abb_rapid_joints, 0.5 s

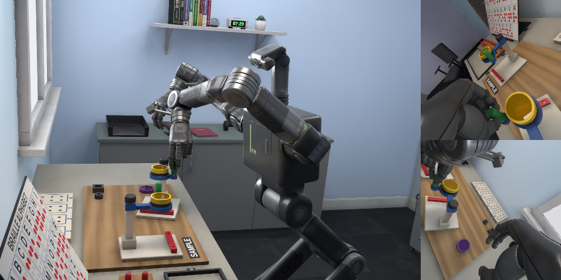R joints 150 73 -111 130 99 -75 39, 372 -244 260, 0 0 -100, 94 34 0, 40, tips 15 19 124, 24 74 125, 6 74 125, -10 40 66, -21 39 60. L joints 134 -1 -114 92 110 -103 148, 431 23 191, -2 4 -100, -34 -94 -3, 8, tips 16 -32 124, 26 -57 126, 6 -52 123, -10 -43 55, -22 -42 51. Torso joints 228. Base. Camera 973 1408 669, -42 -87 -25, -91 41 7
T_ROB_R: MoveAbsJ [150.1,72.8,-110.6,130.5,99.0,-74.8,38.9], vmax, fine, tool0;
T_ROB_R: g_MoveTo 40.1;
T_ROB_R: Set_thumb [14.5,18.9,123.9];
T_ROB_R: Set_index [23.6,73.9,125.0];
T_ROB_R: Set_middle [6.2,74.0,125.1];
T_ROB_R: Set_ring [-9.7,40.3,66.1];
T_ROB_R: Set_little [-21.0,38.8,59.9];
T_ROB_L: MoveAbsJ [133.5,-0.6,-114.0,92.2,110.4,-103.2,147.8], vmax, fine, tool0;
T_ROB_L: g_MoveTo 7.7;
T_ROB_L: Set_thumb [15.9,-32.0,124.0];
T_ROB_L: Set_index [25.7,-57.4,126.2];
T_ROB_L: Set_middle [5.5,-51.9,123.3];
T_ROB_L: Set_ring [-10.3,-43.2,55.5];
T_ROB_L: Set_little [-21.8,-41.6,51.0];
Set_torso [228.2];
Set_base [0.0,0.0,0.0];

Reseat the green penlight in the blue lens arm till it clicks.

T_ROB_R: Set_thumb [14.6,18.9,123.9];
T_ROB_R: Set_middle [6.2,74.1,125.1];
T_ROB_R: Set_ring [-9.7,40.7,66.0];
T_ROB_R: Set_little [-20.7,38.8,59.9];
T_ROB_L: MoveAbsJ [132.5,-0.8,-114.5,93.1,109.7,-102.3,149.1], vmax, fine, tool0;
T_ROB_L: g_MoveTo 0.0;
T_ROB_L: Set_thumb [17.4,-59.3,112.9];
T_ROB_L: Set_index [20.0,-38.0,117.7];
T_ROB_L: Set_middle [5.4,-47.3,121.7];
T_ROB_L: Set_ring [-10.7,-42.8,55.6];
T_ROB_L: Set_little [-21.1,-40.7,51.7];
Set_base [-0.1,0.1,0.0];
